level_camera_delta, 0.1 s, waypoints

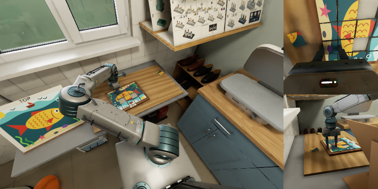R -209 656 546, 0 100 0, 52 0 -85, 47. Camera 1537, 0 79 61, 100 0 0

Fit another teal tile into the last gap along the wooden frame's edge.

R500500500500500500509
